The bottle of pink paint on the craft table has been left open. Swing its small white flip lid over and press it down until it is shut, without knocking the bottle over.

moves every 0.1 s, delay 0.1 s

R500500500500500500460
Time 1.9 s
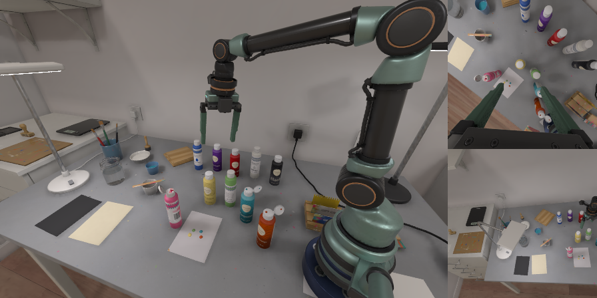C529 R497561373491599507596507529080

R492501497501499501460
R479503492501496502460
R466505488502494504460
R455507484503493506469
R449510481503493507500
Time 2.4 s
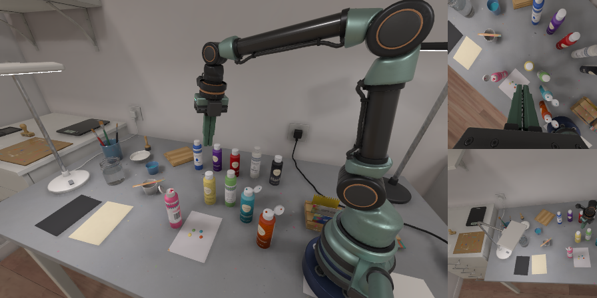C529 R484563368485599509593511536000

R447511480503493508500
R447512480503494508500
R448513480502495508500
R449517480502496508500
R450521481502496508500
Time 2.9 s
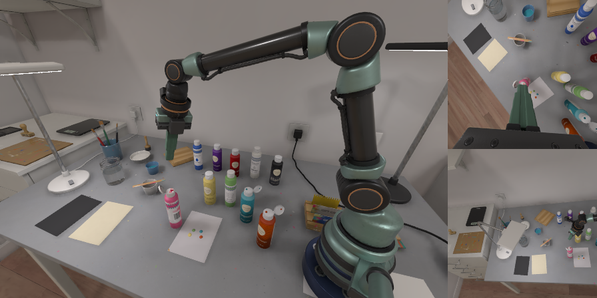C529 R457571359472595511586521546000

R458525483501497508500
R467528487501499507500
R480525491501500506500
R491519495
R498512498500500502500
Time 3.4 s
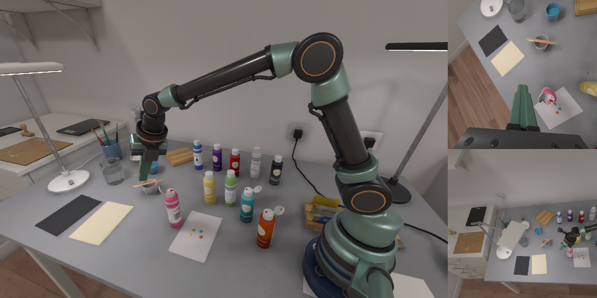C529 R443583353462592511582529549000

R500506500
R501502500
R501501500
hold
hold
R500506500
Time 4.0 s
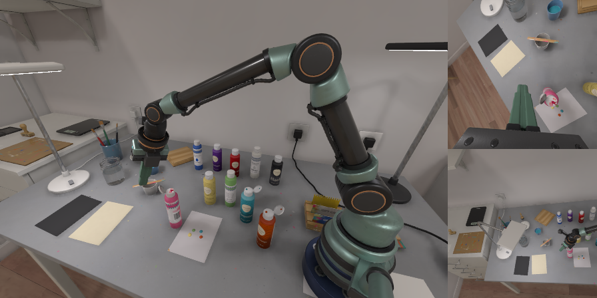C529 R443585353461591511582529549000

R500513500500500501500
R501519499
R501520499
R503518500
R505514500
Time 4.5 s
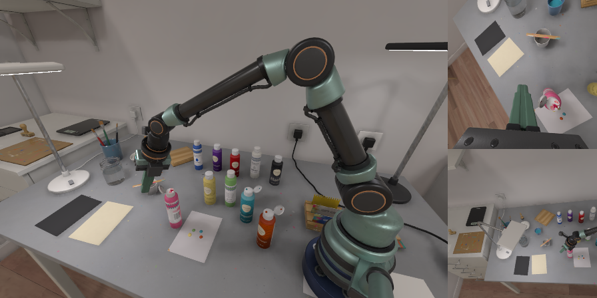C529 R443594353460591511582530549000

R507508501500501500500
R508502502
R509497503500501500500
R510494502
R509492501500501500500
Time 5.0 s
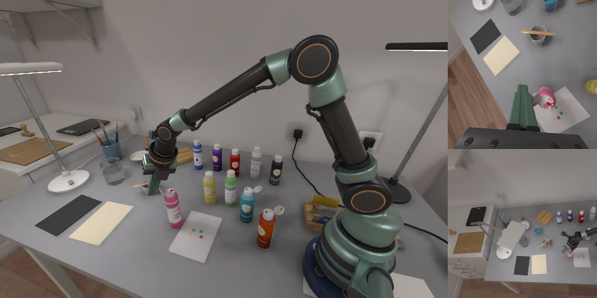C529 R448594354460591512583530547000

R509492501
R509492502500501500500
R510492502
R510493502500501500500
R510493503
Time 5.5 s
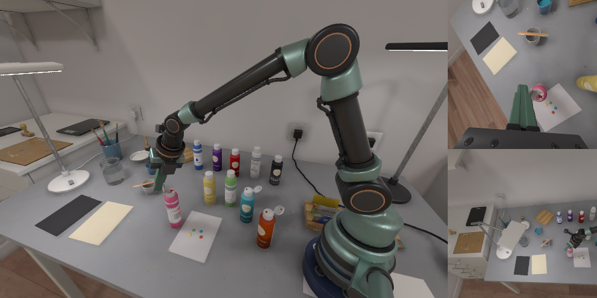C529 R453590354460591513583530546000

R511495503500502499500
R512498503
R513501504500502500500
R512503504500502500500
R509505503
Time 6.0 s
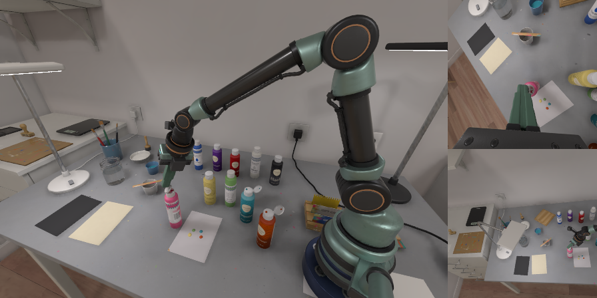C529 R459590356461591514585530543000

R507508502500501500500
R505510501
R504512500
R505515499
R506519498
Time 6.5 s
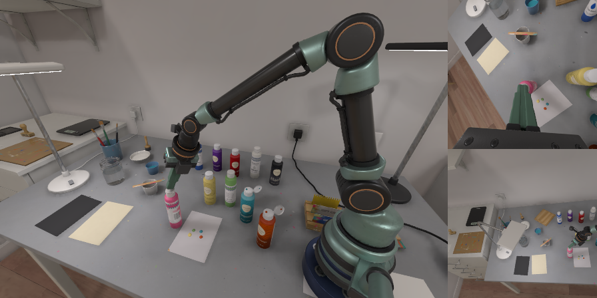C529 R461592357459590515585531543000

R507522498
R507524498
hold
R507522498
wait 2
R506517498
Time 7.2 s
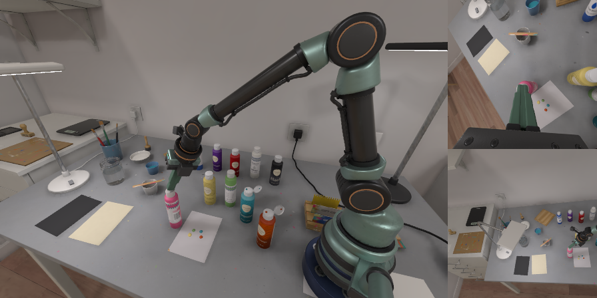C529 R461593356458589515584533543000

R504511499
R502505500
R500497501
R501486500
R503475499500500499540
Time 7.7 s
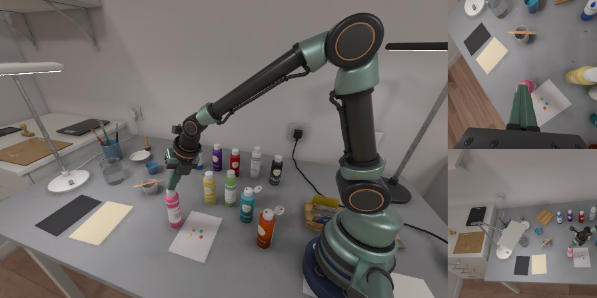C529 R461591356461591514585530543000

R510468496500500500540
R517465494500500500540
R522467492500500500540
R525470491500500500540
R522477492500500499540
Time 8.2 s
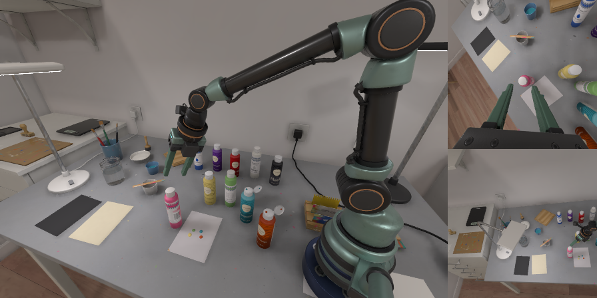C529 R469575354461591514585530543055

R517485494
R509493496
R503498499500500500500
R500500500
hold
